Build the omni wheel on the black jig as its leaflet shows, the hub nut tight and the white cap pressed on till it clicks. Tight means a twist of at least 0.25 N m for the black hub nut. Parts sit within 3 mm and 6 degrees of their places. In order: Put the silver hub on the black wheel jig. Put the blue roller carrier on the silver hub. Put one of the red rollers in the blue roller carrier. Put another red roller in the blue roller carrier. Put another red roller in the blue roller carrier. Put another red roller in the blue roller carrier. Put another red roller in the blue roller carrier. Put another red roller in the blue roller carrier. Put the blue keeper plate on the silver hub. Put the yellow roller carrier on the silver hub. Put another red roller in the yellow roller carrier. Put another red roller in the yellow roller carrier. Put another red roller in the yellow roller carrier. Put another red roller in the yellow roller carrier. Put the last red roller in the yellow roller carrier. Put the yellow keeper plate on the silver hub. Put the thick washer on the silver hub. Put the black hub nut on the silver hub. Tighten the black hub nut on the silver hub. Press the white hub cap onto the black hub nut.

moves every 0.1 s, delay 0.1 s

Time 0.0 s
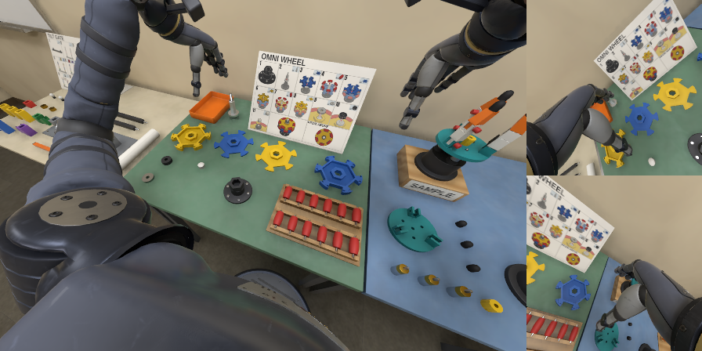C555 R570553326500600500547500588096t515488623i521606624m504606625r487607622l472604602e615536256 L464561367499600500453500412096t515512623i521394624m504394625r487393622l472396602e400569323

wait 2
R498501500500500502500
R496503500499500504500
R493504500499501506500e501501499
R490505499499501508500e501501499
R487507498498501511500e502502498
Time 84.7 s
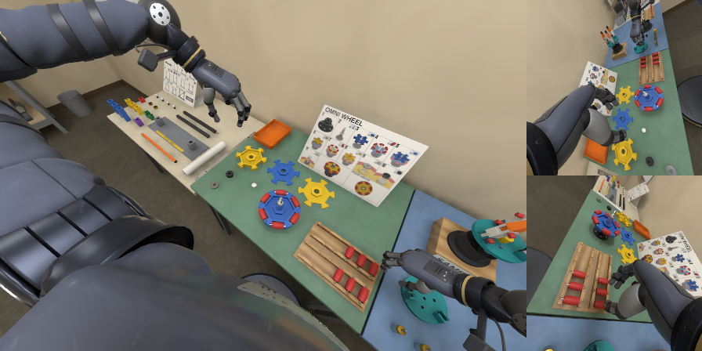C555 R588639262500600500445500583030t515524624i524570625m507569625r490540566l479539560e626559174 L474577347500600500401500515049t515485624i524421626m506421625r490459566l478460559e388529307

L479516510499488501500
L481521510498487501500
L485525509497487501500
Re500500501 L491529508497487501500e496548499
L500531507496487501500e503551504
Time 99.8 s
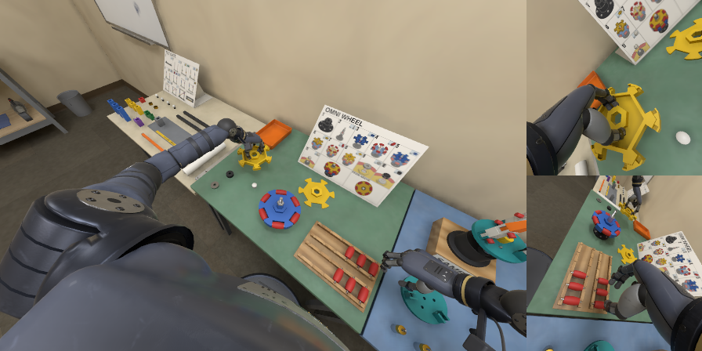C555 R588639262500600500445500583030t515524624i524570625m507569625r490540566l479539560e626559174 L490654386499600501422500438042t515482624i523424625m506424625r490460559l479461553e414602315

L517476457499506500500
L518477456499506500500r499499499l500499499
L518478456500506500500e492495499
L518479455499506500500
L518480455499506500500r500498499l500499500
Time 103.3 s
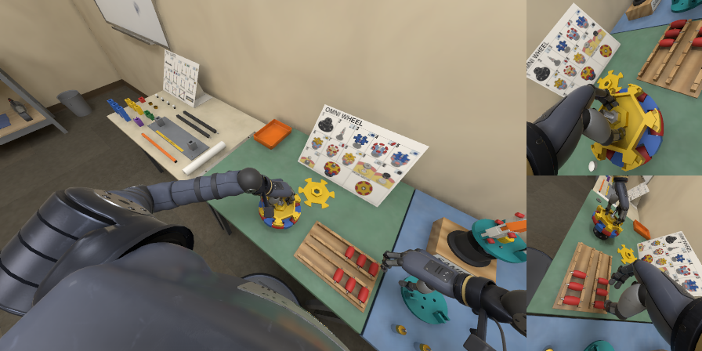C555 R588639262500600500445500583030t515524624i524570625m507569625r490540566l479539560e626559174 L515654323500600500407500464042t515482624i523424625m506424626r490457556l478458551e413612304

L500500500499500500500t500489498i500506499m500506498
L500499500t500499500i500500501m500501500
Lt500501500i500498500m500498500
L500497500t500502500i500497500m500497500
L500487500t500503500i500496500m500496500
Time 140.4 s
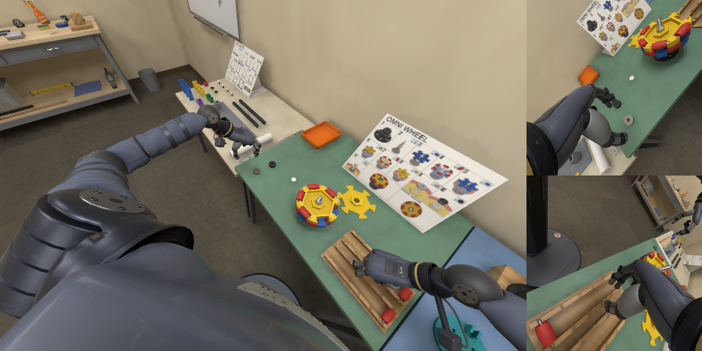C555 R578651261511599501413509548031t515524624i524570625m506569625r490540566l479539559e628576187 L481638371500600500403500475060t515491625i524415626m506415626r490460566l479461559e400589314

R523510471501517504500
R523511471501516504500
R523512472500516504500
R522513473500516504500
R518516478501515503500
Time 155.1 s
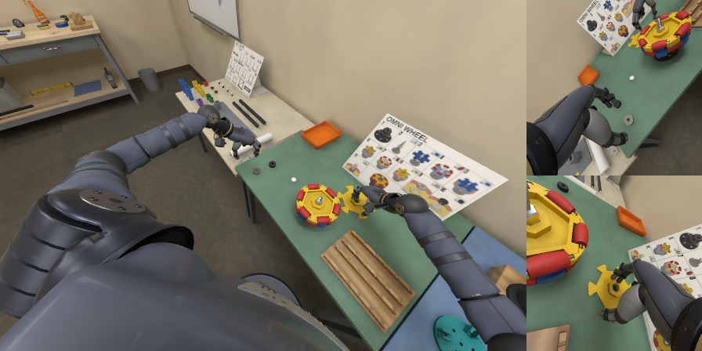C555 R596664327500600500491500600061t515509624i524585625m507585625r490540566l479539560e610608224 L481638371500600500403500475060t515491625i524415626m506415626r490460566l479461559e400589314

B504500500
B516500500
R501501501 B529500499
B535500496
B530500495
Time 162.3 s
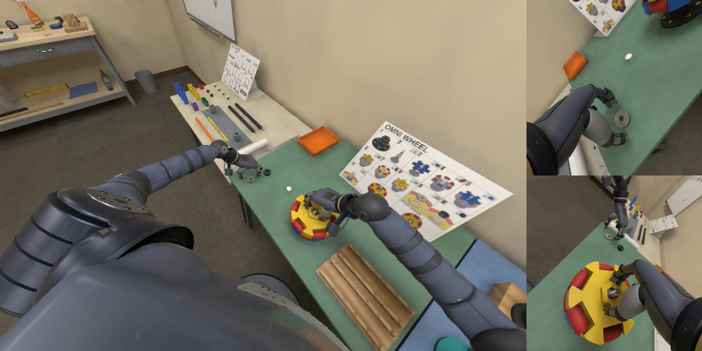C555 R544647312499600500443500582043t515519624i524576625m506576625r490542556l478542551e606610229 L483674370500600500403500476060t515491625i524415626m506415626r490460566l479461559e409604310

hold
R500500500
R500501500
R500503500
R500504500
R500505500
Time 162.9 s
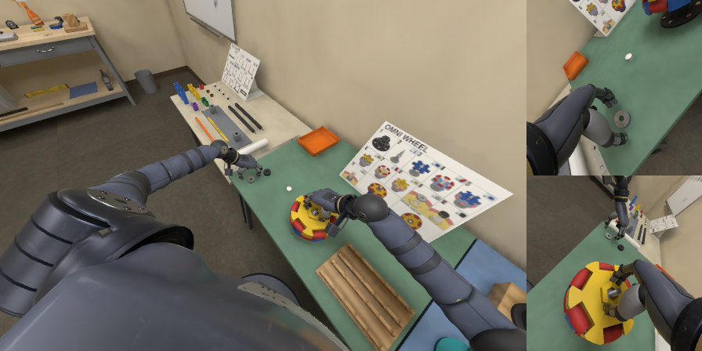C555 R544649312499600500443500582043t515518624i524576625m506576625r490542556l478542551e606610229 L483674370500600500403500476060t515491625i524415626m506415626r490460566l479461559e409604310

R500505500
hold
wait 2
Lt500501500i500499500m500501499
Lt500505501i498493501m499511496
Lt500512500i495486500m499531480
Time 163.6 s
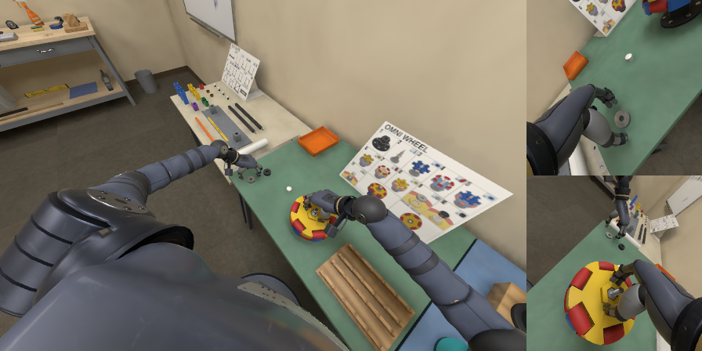C555 R544650312500600500443500582043t515518624i524576625m506576625r490542556l478542551e606611229 L483674370500600500403500476061t515491625i524415626m506416625r490460566l479461559e409604310

Lt500517499i494484499m500537463
Lt500516498i494486497m501528459
hold
hold
Li499499500m500501494
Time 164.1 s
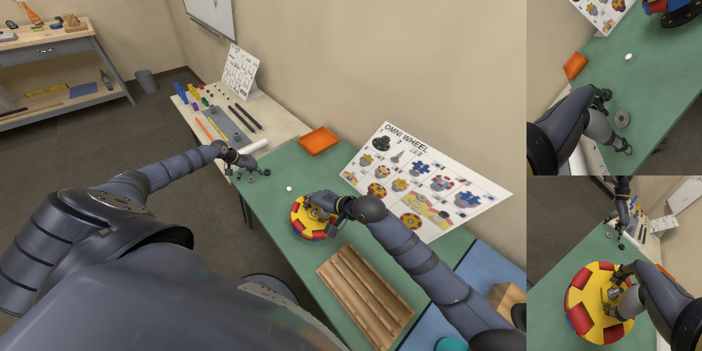C555 R545650312500600500443500582043t515518624i524576625m506576625r490542556l478542551e606611229 L483674370500600500403500476071t515512623i516395624m506457580r490460566l479461559e409604310

Lm500500495
hold
hold
Rt500511498i500495499m500495499 L500502500t500487501i500507501
R500499500t499500500i500499500m500499500 L500503500t500484501i500512501
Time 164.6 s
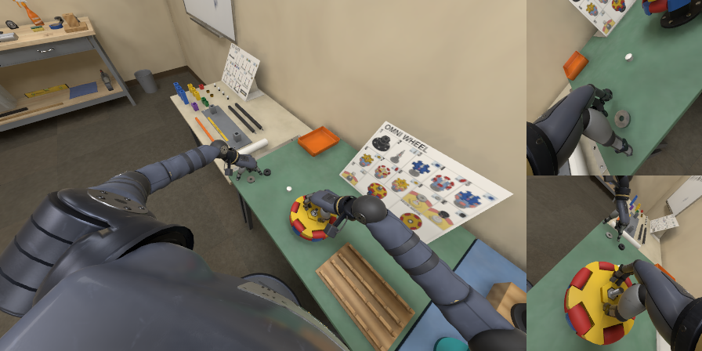C555 R545650312500600500443500582043t515518624i524576625m506576625r490542556l478542551e606611229 L483674370500600500403500476070t515512623i515396624m506457574r490460566l479461559e409604310

Rt500499500i500502500m500501500 Lt500486499i500512501
R500497500t500498500i500503500m500503500 L500501500t500490494i500507499
R500486500t500497500i500504500m500504500 Lt500489486i499508489
R501474499t500492500i500507500m500508500r500499502l500499501 Lt501489484i500510485
R510468498m500506500r500497503l500499503 Lt500496491i501510483
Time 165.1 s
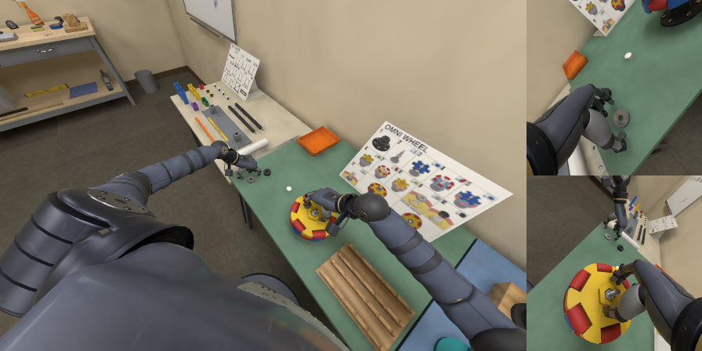C555 R545646312499600500443500582050t514515624i524580625m506580625r490542556l478542551e606610229 L483675370500600500403500476037t516488615i515415621m506457574r490460566l479461559e409604309

R522468497t501495500r500499506l500499503 L500501500t500497495i501503493
R536479495r500499504l501498505 L501507501t499500500i499499501
R546494493r500500503l500500503 L501513501t500496498i500502501m500500498r500500499l500500499
R552502493r500500502l500500503 L500514501t500500501i500502499m500499500r500500501l500500501
R552504493r500500502l500500502 L499513500t500498500i501505497m500500499r500500499l500500499
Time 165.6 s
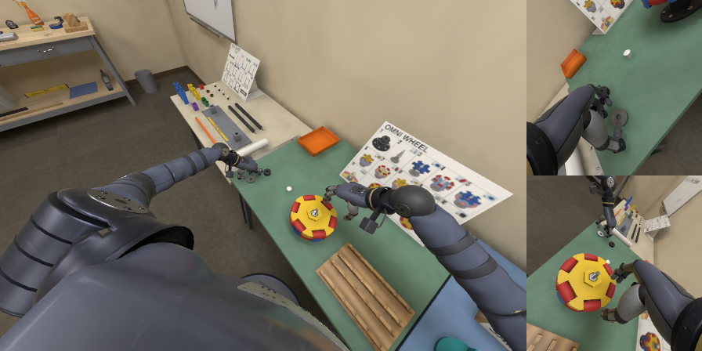C555 R562635309500600500443500582062t515508624i524585625m506585625r490540562l478540556e615602224 L483679371500600500403500476029t516483608i515421611m506457573r490460565l479461559e411606309

R551505493r500500502 L500513500t500496500i501505498m500500497r500500497l500500497
R549505493500500499500r500500502 L500511500t500499498i500501498m500500501r500500501l501500500
R545504493r500500502l501500501 L500507500t501492498i501506499r500500502l500500501
R539503494 L500503500t501492499i500501500
R529503496 Lt500497500i500501500
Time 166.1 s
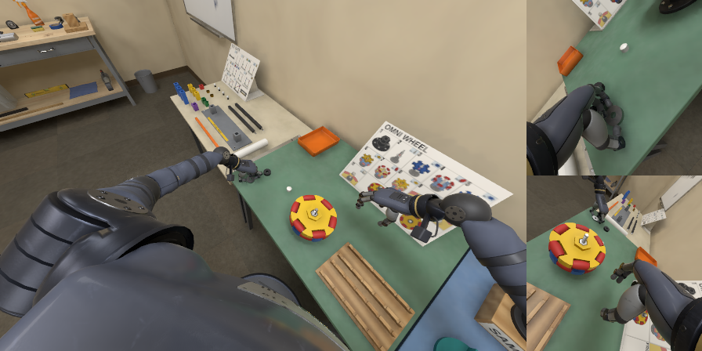C555 R589638306500600500443500582062t515508624i524585625m506585625r490540565l479539559e623594211 L483684371500600500403500476022t516479607i517427607m506456574r490460566l479461559e414608309

R519501498l500500501 Lt500501499i500503499m500500498r500500498l500500499
R509500499 Lt500499499i501506498m500500497r500500497l501500497
R503500500 L500500500t500498499m500500497
L500487498t501495499i501506499m500500497r500500497l501499497
L503473496t501494499i501506499m500500497r500500497
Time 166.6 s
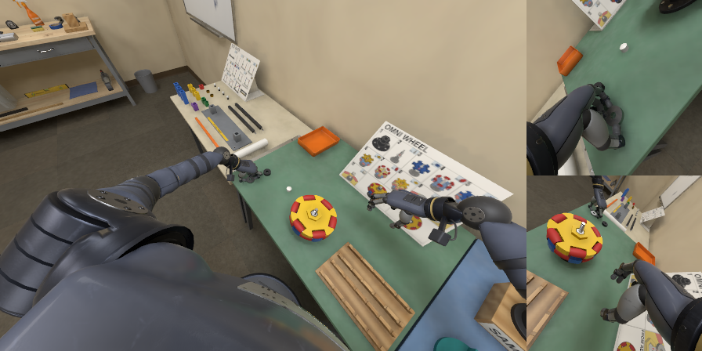C555 R596638305500600500443500582062t515508624i524585625m506585625r490540566l479539560e624592208 L483683370500600500403500476021t516479606i517429607m506456572r490460563l479461557e414608309

L514464488500499500500m500500497l500500498
L525461477500498500500t500493498i501506498m500500497r500500497l500500498
L530464471m500500497l500500498
L532468469500499500500i501507498m500500497r500500497l500499498
L534470469499499500500
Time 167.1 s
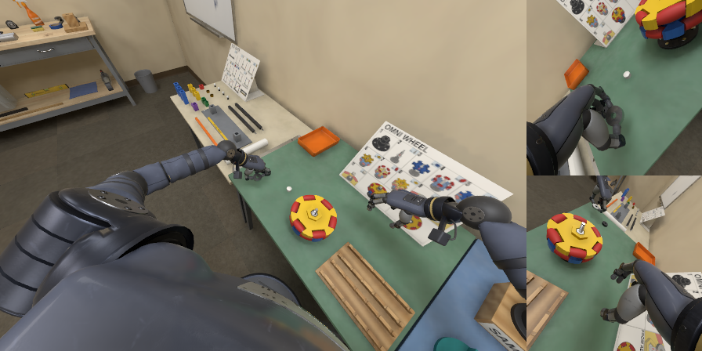C555 R596638305500600500443500582062t515508624i524585625m506585625r490540566l479539560e624592208 L494665360500600501404500474020t517478606i517429607m506456567r490460559l479460553e408603309

L535471468499498500500m500500497r500499498l500499498
L535473467
L535474466500499500500
L536475466500499500500m500499499r499499499l500499499
L536477466499499500500
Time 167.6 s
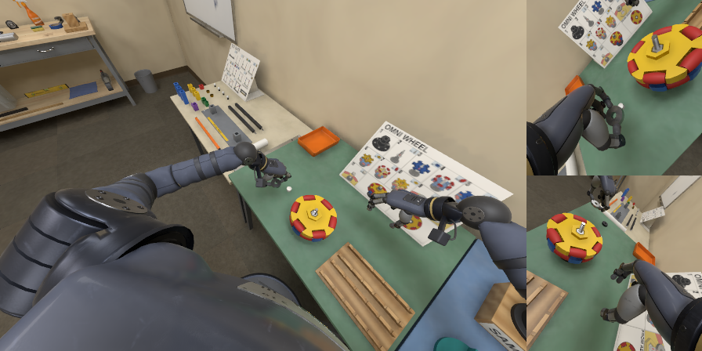C555 R596638305500600500443500582062t515508624i524585625m506585625r490540566l479539560e624592208 L513649342500600501404500471020t517478606i517429608m506456563r491459557l478459551e413607310

L537478466499499500500
L537479465500499500500r500498499
L537481464500498500500
L537485464
L534493468500499500500
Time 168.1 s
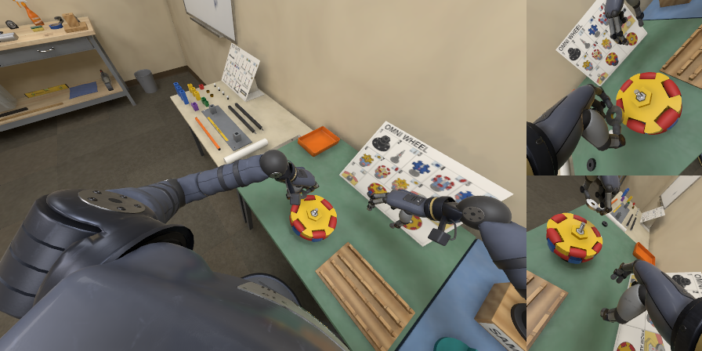C555 R596638305500600500443500582062t515508624i524585625m506585625r490540566l479539560e624592208 L534638322500600500405500468020t517478606i517429608m506455563r490457556l478458551e433615311

L528502473
L516511484
L505515494
L500510499
hold
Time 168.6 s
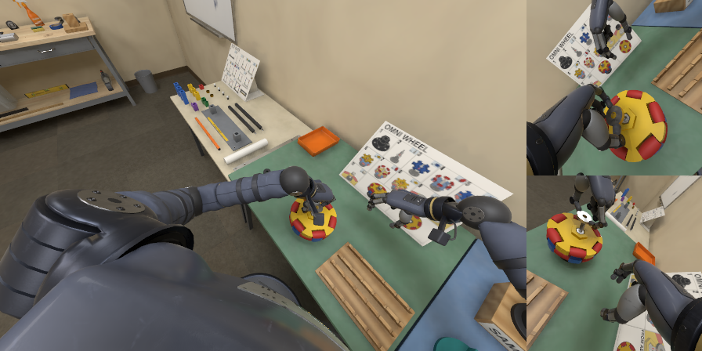C555 R596638305500600500443500582062t515508624i524585625m506585625r490540566l479539560e624592208 L544642313500600500405500468020t517478606i517429608m506455563r490457556l478458551e445620308

hold
L500500500
L500501500
L501503501500499499500
L502506501501499498500
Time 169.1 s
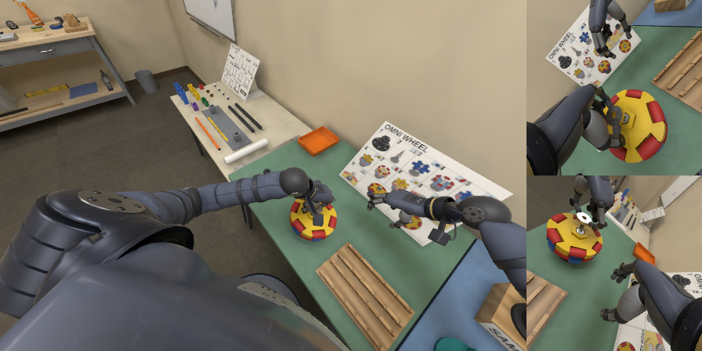C555 R596638305500600500443500582062t515508624i524585625m506585625r490540566l479539560e624592208 L544642313500600500405500467020t517478606i517429608m506455563r490457556l478458551e445620308

L502508501
L501511500
L500514500
L500516500
L500514500
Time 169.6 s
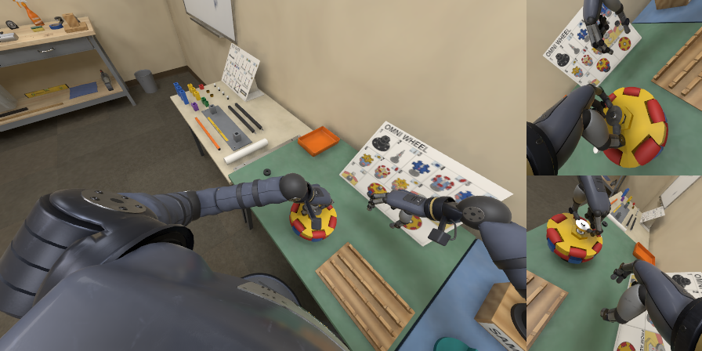C555 R596638305500600500443500582062t515508624i524585625m506585625r490540566l479539560e624592208 L545649313501600501406502467020t517478606i517429608m506455563r490457556l478458551e444622306

L500510500
L500505500
hold
hold
Lt499495499i501505498
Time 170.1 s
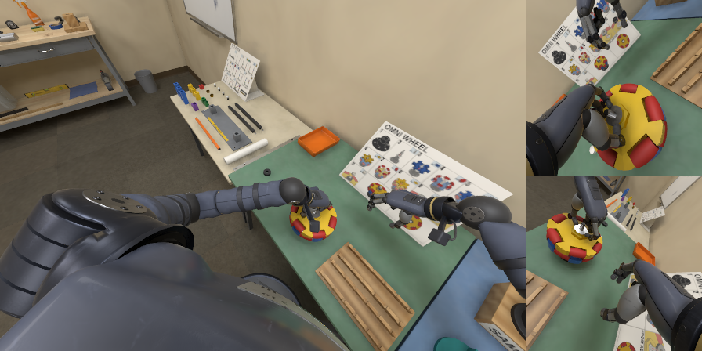C555 R596638305500600500443500582062t515508624i524585625m506585625r490540566l479539560e624592208 L545652313502600501406502467020t517478606i517429608m506455563r490457556l478458551e443623304

Lt500498500i501502500
L500499500t500501500i500499500
L500497500t500503500i500498500
L500487500t499504500i499497500
L500474500t499504500i499496500
L500461500t499506502i499493502m500501505r500502504l500502504
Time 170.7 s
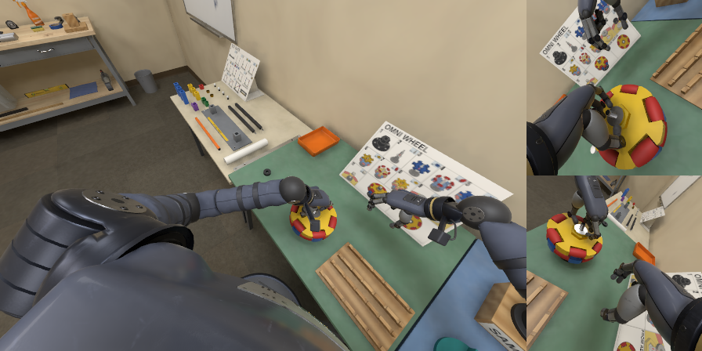C555 R596638305500600500443500582062t515508624i524585625m506585625r490540566l479539560e624592208 L545650313502600501406502467024t517480607i517427608m506455563r490457556l478458551e443622305

L498456504500501500500m500502507r500501504l500501503
L488472519500504500500m500502508r500502507l501502506
L478494535500506501500m500500506l500501503
L474507542500506501500m500499504r500500504l500500503
L473512543500506500500m500499503r500500502l500500502
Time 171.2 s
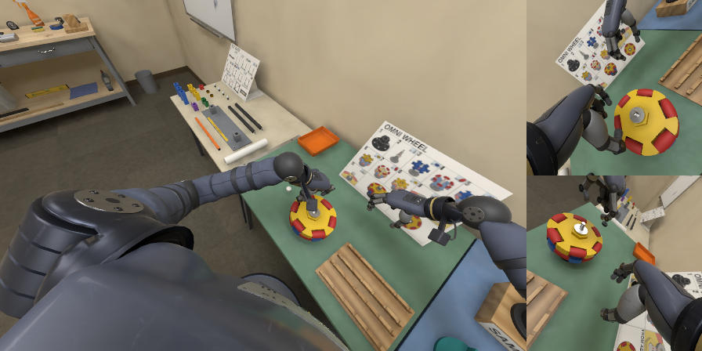C554 R596638305500600500443500582062t515508624i524585625m506585625r490540566l479539560e623592209 L540635321501600501404501472032t516486609i516420610m506457571r490459562l478460556e441616313

L474515542500507500500r500500502
L475517540500507500500
L475517541500506500500r500500502l501500501
L475518541500506500500
L475519541500506500500
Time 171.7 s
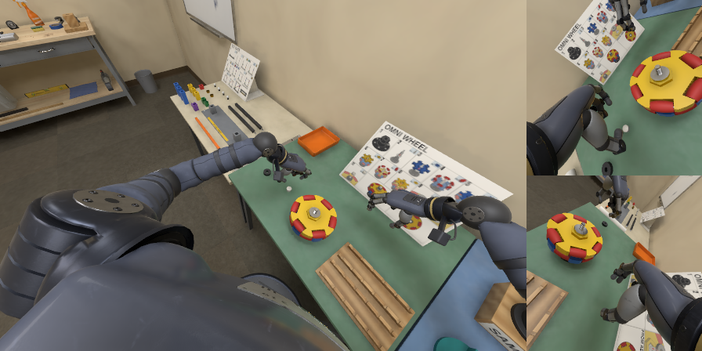C555 R596638305500600500443500582062t515508624i524585625m506585625r490540566l479539560e624592208 L526643344501600501401501484033t516486609i516420610m506456574r490459565l478460558e427608317

L475520540500506500500l500501501
L475520539500507500500
L476521539500507500500
L476523538500506500500
L478524536500506500500
